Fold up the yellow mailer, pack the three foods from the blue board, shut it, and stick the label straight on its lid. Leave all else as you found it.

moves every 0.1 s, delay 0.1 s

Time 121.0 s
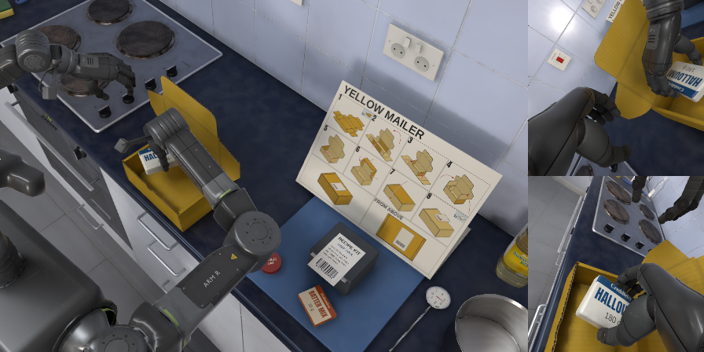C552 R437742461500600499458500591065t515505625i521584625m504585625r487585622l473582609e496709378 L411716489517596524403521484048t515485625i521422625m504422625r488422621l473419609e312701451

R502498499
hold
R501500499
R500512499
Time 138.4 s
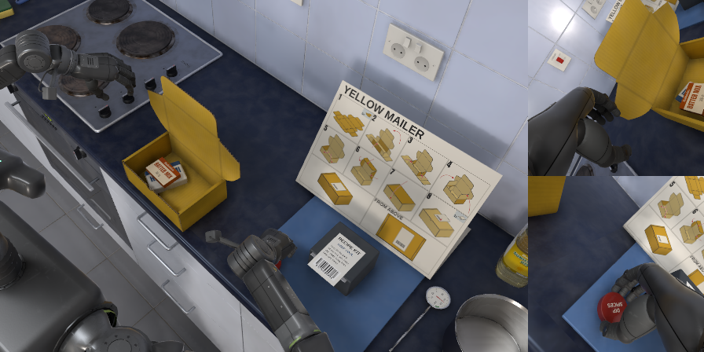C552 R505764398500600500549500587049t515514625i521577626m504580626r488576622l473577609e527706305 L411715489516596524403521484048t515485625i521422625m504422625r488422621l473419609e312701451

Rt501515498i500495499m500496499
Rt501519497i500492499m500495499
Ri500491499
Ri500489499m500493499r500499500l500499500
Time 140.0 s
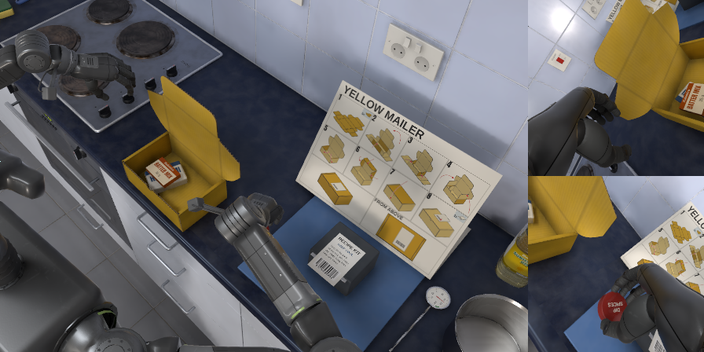C552 R495738406500600500535500594045t516517624i521577626m504579625r488573622l473574609e529695313 L411715489516596524403521484048t515485625i521422625m504422625r488422621l473419609e312701451

R453504537500490500500
R453504536500490500500e488502558
R453504535500489500500e484501556
R454503535501489500500e481501553
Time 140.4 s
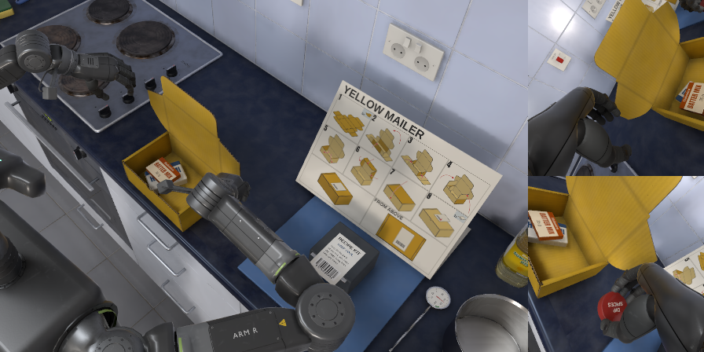C552 R477740421500600499522501598045t516517624i521577626m504579625r488573622l473574609e526697335 L411716489516596524403520484048t515485625i521422625m504422625r488422621l473419609e312701451

R454503535501490500500e478502551
R455504535501490501500e476503547
R454503535501490501500
R457503533501490500500
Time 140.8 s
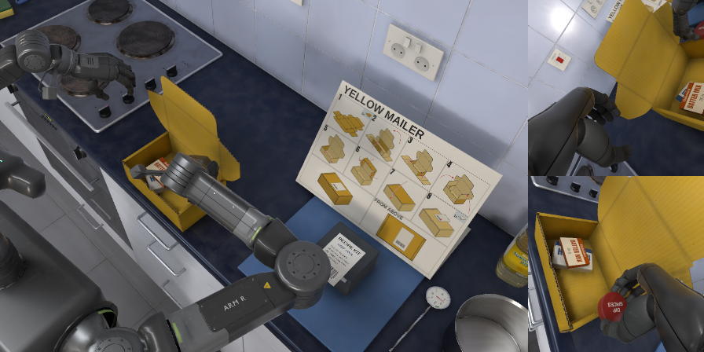C552 R460741435500600500508500600045t516517624i521577626m504579625r488573622l473574609e518697355 L411715489517596524403521484048t515485625i521422625m504422625r488422621l473419609e312701451

R470502521501493500500
hold
R499498499
hold
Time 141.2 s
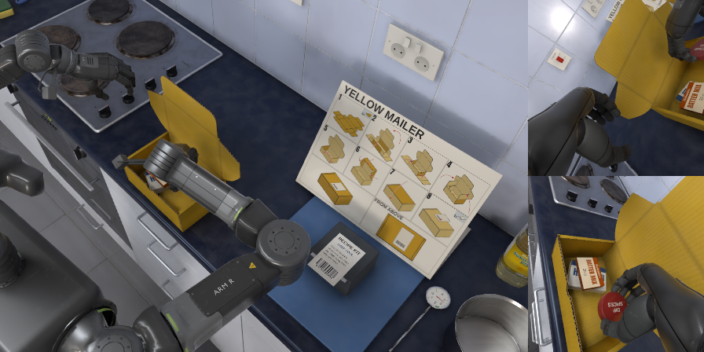C552 R450742443500600500500500600045t516517624i521577626m504579625r488573622l473574609e511698366 L411716489517596524403521484048t515485625i521422625m504422625r488422621l473419609e312701451

hold
hold
hold
hold
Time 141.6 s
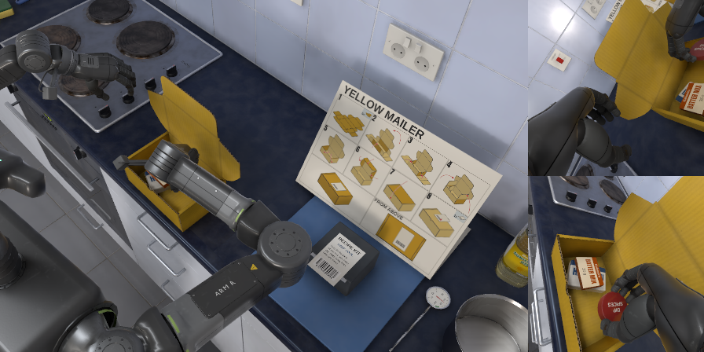C552 R450742442500600500500500600045t516517624i521577626m504579625r488573622l473574609e511698366 L411715489516596524403521484048t515485625i521422625m504422625r488422621l473419609e312701451

hold
hold
R501513498
R500527498
R500537498
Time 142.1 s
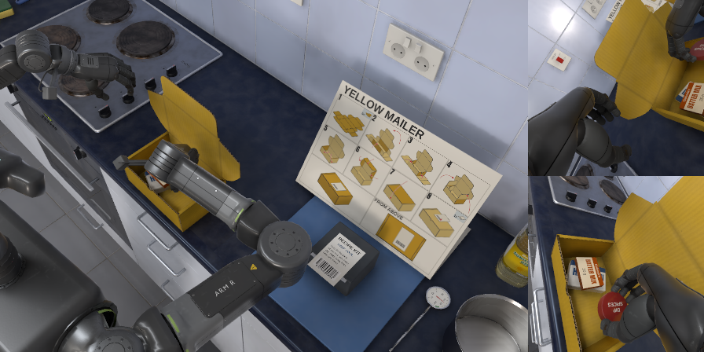C552 R450742443500600500500500600045t516517624i521577626m504579625r488573622l473574609e511699366 L411715489516596524403521484048t515485625i521422625m504422625r488422621l473419609e312701451

R500536499500500500500e497518500
R500536499
R500534499
R500526498
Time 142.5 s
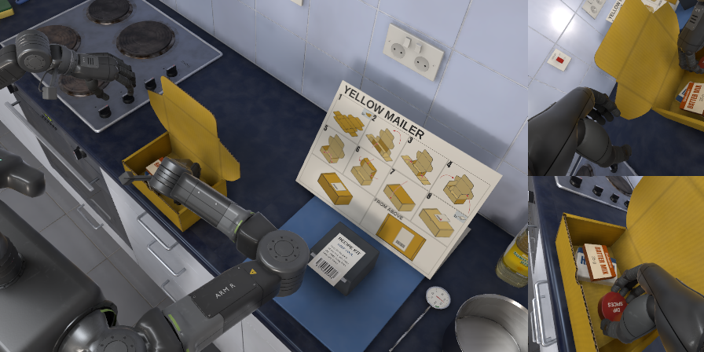C552 R450758442500600500500500600045t516517624i521577626m504579625r488573622l473574609e510707365 L411715489517596524403521484048t515485625i521422625m504422625r488422621l473419609e312701451

R501516498t500513498i499492499m501495499
R500507498t500504500i500497500m500498500
R500502499t500499500i500501500m500501500r500501500l500501500
Rt500499500i500501500r500502500l500502500
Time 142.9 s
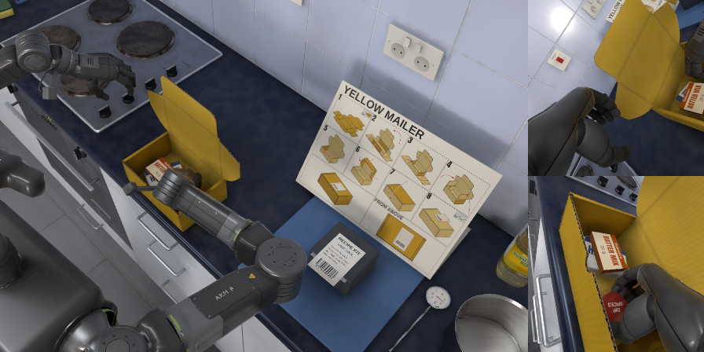C552 R450766442500600500500500600046t516517624i521577626m504579625r488573622l473574609e509712364 L411715489516596524403521484048t515485625i521422625m504422625r488422621l473419609e312701451

Rt500499500i500502500m500502500r500503500l500503500
Rt500498500i500503500m500503500r500503500l500503500
Rt500494500i500506500m500506500r500507500l500507500
Rt500492500i500507500m500507500r500511500l500509500
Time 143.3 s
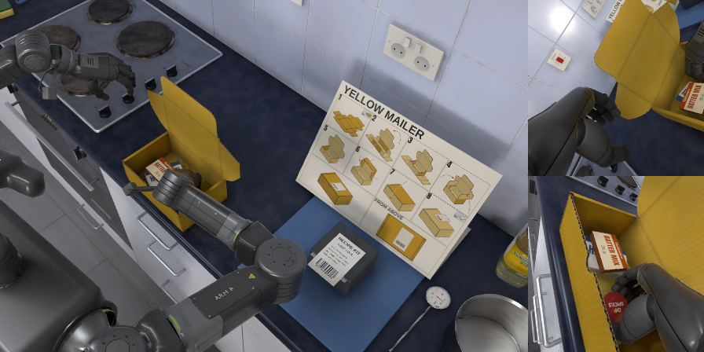C552 R450766442500600500500500600052t515514625i521580626m504582625r488576622l473578609e509712365 L411715489516596524403521484048t515485625i521422625m504422625r488422621l473419609e312701451

R501497499m500503500
R501479499t500497500
R501458499t500498500i500502500m501500500r500503500l500504500e503474504
R500442498t500493500i500507500m500506500r500508500l500509498
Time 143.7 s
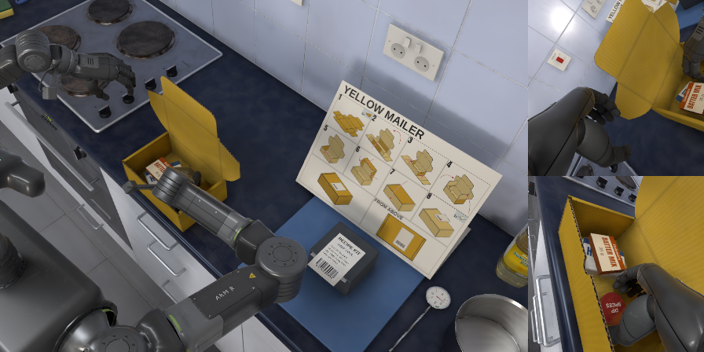C552 R450762442500600500500500600064t515507625i521586626m504587625r488586622l473586609e510711365 L411715489516596524403521484048t515485625i521422625m504422625r488422621l473419609e312701451

R502442496t500488500i500512500m500512500r500513500l499512496
R511450488500498500500t500486500i500513500m500514500r500512500l500510496
R522462479501496500500r500509500l499507496
R531477470504491501500i500504500l500504498
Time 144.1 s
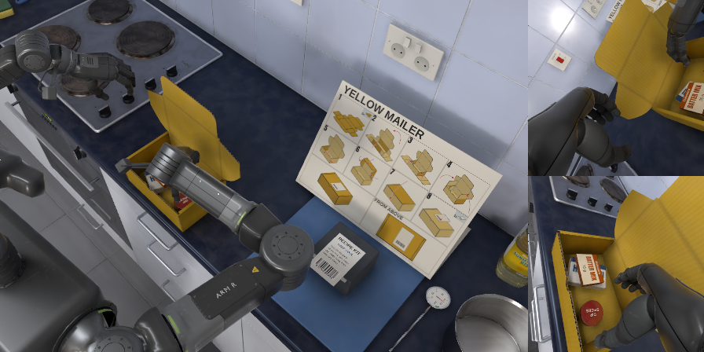C552 R452742440500600500499500600091t515494625i521600626m504599626r488599622l472599605e512699364 L411715489517596524403521484048t515485625i521422625m504422625r488422621l473419609e312701451

R535489466506486503500e530501445
R536497465507482503500e529505437
R536498466507481503500
R535499466506481503500
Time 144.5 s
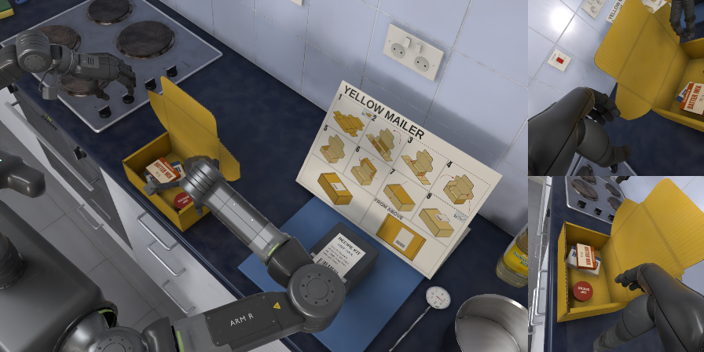C552 R465737428496600508480491598094t515492624i521600626m504602625r488602622l472602604e523698344 L412715489517596524403521484048t515485625i521422625m504422625r488422621l473419609e312701451

R535499466506481503500
R536499466507481503500
R537499467507481503500
R538499467507482503500
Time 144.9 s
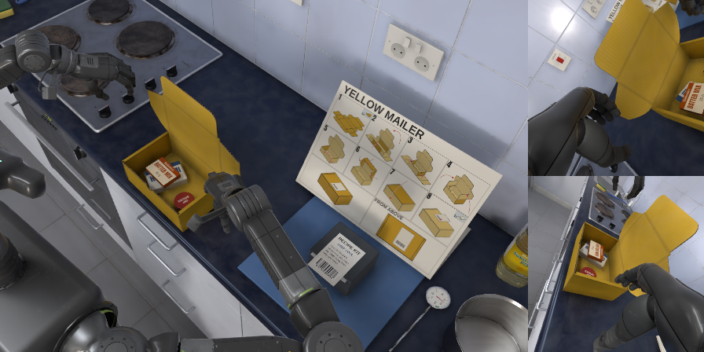C552 R478737416489598515457482589094t515492624i521600626m504602625r488602622l472602604e528701320 L411715489517596524403521484048t515485625i521422625m504422625r488422621l473419609e312701451

R536500467507481503500
R536500467507481502500
R534500468506482502500
R524499478504487502500
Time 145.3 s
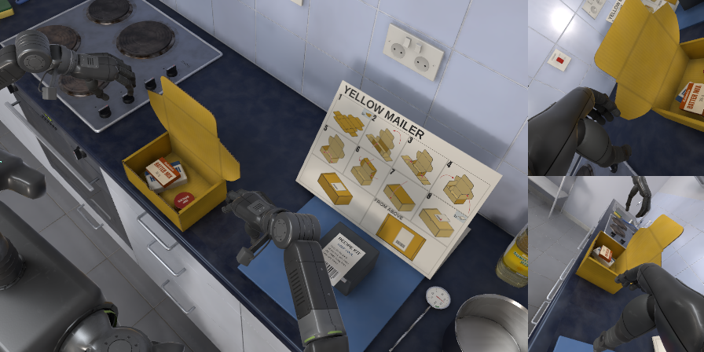C552 R492737403481596521438472573094t515492624i521600626m504602625r488602622l472602604e527704303 L411715489517596524403521484048t515485625i521422625m504422625r488422621l473419609e312701451

R511500489
hold
hold
hold
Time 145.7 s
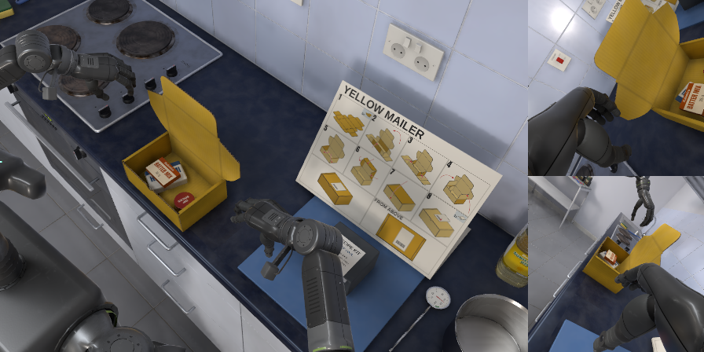C552 R496737399478595522433469567094t515492624i521600626m504602625r488602622l472602604e526705298 L411715489516596524403521484048t515485625i521422625m504422625r488422621l473419609e312701451

hold
hold
B499507500
B497519499
B495534499
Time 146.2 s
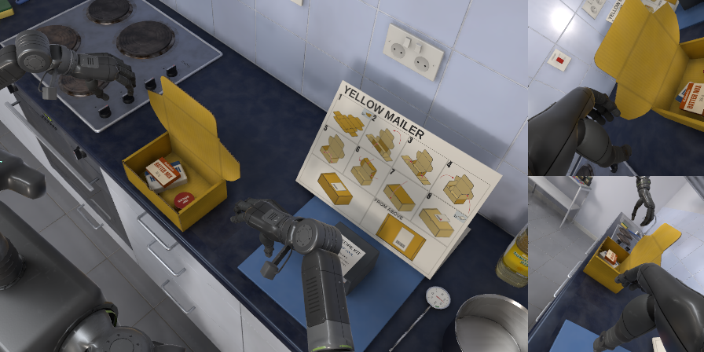C552 R496737399478595522433469567094t515492624i521600626m504602625r488602622l472602604e526705299 L411715489516596524403520484048t515485625i521422625m504422625r488422621l473419609e311701451

B494545499
B493552499
R497498501 B493554498
B494550498
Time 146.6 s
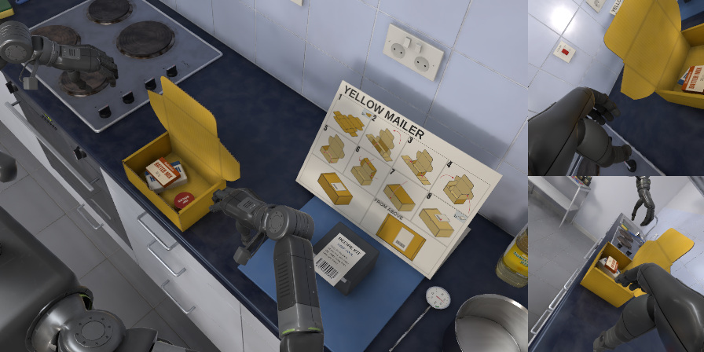C552 R481737408478595522433469568094t515492624i521600626m504602625r488602622l472602604e511705308 L396715498516596524403521484048t515485625i521422625m504422625r488422621l473419609e296701460

B495540499
B496528499
B498513499
hold
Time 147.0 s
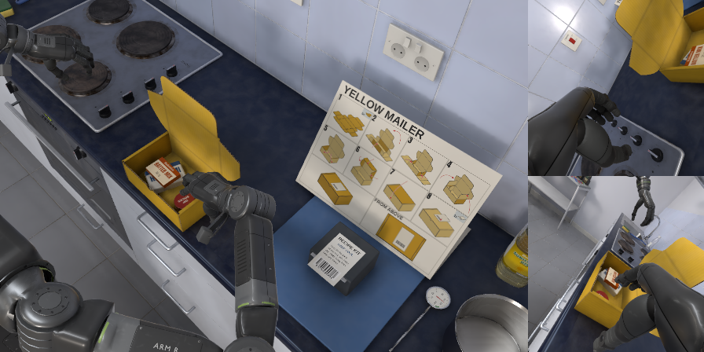C552 R466737417479595521433470568094t515492624i521600626m504602625r488602622l472602604e496705316 L382716507517596523403521485048t515485625i521422625m504422625r488422621l473419609e283701470

hold
hold
hold
hold
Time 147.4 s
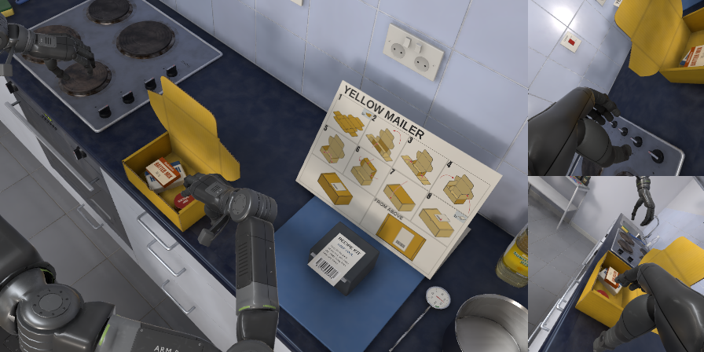C552 R467737417478595522434469568094t515492624i521600626m504602625r488602622l472602604e495705316 L383715507516596524403520485048t515485625i521422625m504422625r488422621l473419609e282701471

hold
hold
hold
hold
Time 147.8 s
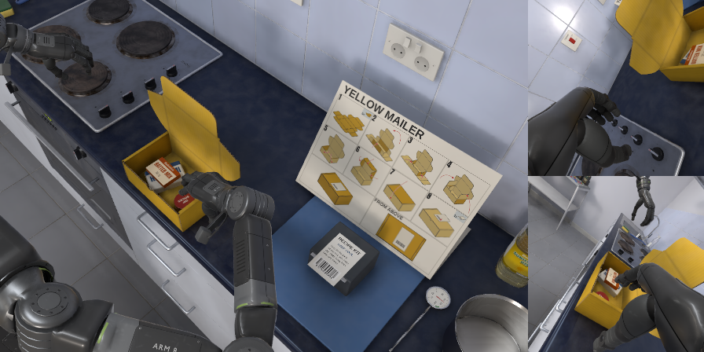C552 R465737418478595522433469568094t515492624i521600626m504602625r488602622l472602604e495705316 L382715508517596524403521485048t515485625i521422625m504422625r488422621l473419609e282701471

hold
R507518507 L517488491499497499500t500497500i500502500m500502500r500502500l500503500
R514534513 L534478483498494499500t500491500i500508500m500508500r500507500l500509500
R513532511 L547471478497492498500t500498500i500502500m500502500r500506500l500506500
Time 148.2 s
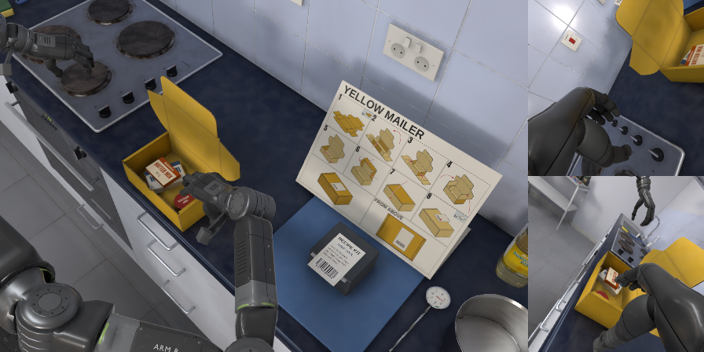C552 R466738418478595522433469568094t515492624i521600626m504602625r488602622l472602604e495706317 L383714507517596523404521484047t515484625i521423625m504422625r488422621l473420609e283701472

L549470478496492498500t501493499i500503500m500502500r500506500l500505500
R502501500 L548469477497492498500t500498500i500502500m500502500r500501500l500502500
L546469476497492498500t500495500i500505500m500505500r500504500l500504500
L545470476497492498500t500496500i500505500m500505500
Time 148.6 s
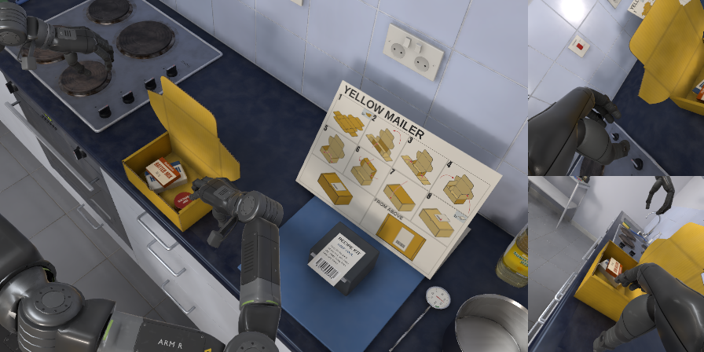C552 R470747421478595522433469568094t515492624i521600626m504602625r488602622l472602604e495710320 L399705500517596521406522474037t515478624i521427625m504426625r488429621l473427609e304703482

L546470476497491498500t500498500i500502500m500501500
L547472476497492498500t501491498i500505499m500503499e558478506
L547474476497492498500t500498500i500502500m500501500
L548481475497492498500t500493498i500504499m500503499
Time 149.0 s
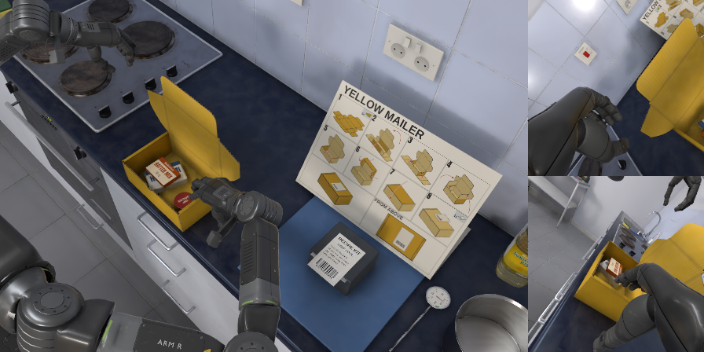C552 R470747421478595522433469568094t515492624i521600626m504602625r488602622l472602604e495709320 L420692489517597518411523461027t515473624i521432625m504431625r488432621l473430609e327696486

L550489473497492498500t499502500i500499500m500500501
L551498472497492497500t500503500m500501500
L550504473497492497500t500505501
L550507473497492497500
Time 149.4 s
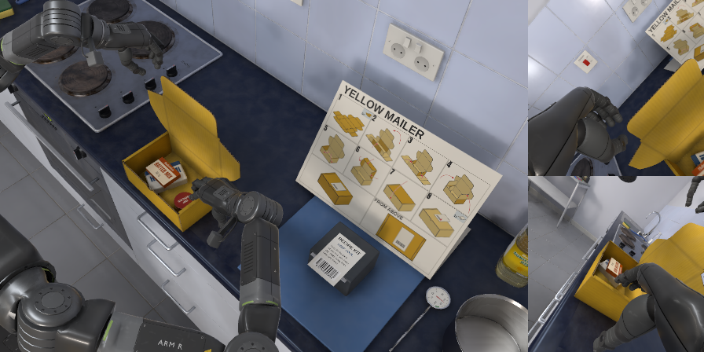C552 R470747421478595522433469568094t515492624i521600626m504602625r488602622l472602604e495709320 L439688480517597515416523451023t515471623i521434625m504433625r488432621l473430609e349690484

L547507474497492498500t500501501
L531504482
Le512497494
L499499500500499499500
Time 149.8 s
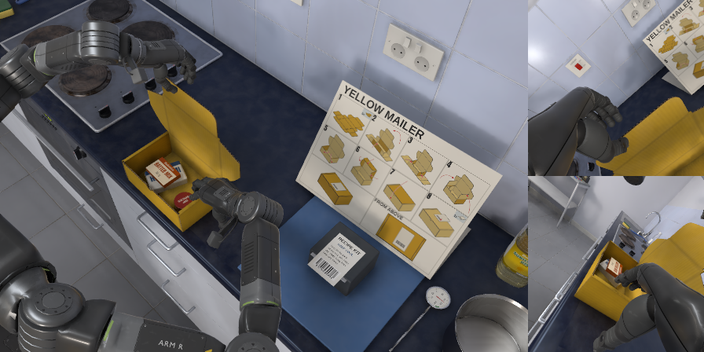C552 R470747421478595522433469568094t515492624i521600626m504602625r488602622l472602604e495709320 L457691470518598513421522442025t515473624i521433625m504433625r488432621l473430609e366689477

hold
hold
hold
hold
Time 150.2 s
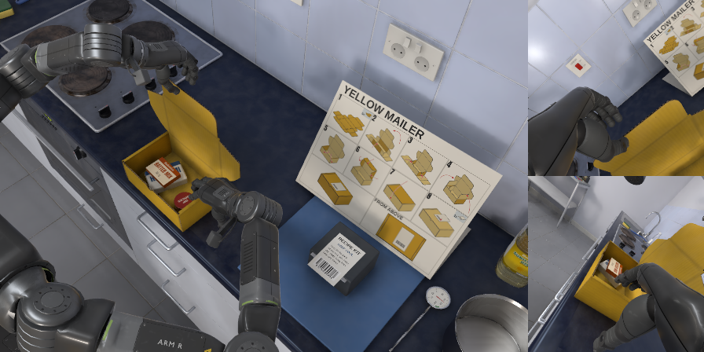C552 R470747421478595522433469568094t515492624i521600626m504602625r488602622l472602604e495709320 L457691470518597513422523442025t515473625i521433625m504433625r488432621l473430609e366688477

hold
L497498501
hold
hold
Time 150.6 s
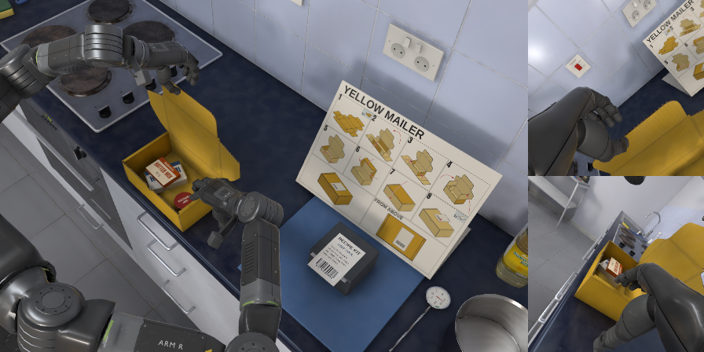C552 R470747421478595522433469568094t515492624i521600626m504602625r488602622l472602604e495709320 L457691470518597514422523442025t515473625i521433625m504433625r488432621l473430609e366688477

hold
hold
R498507499 L499509500t500496500i500501500m500502500r500502500l500503500
R498515499 L499518500t500494500i500503500m500505500r500504500l500505500
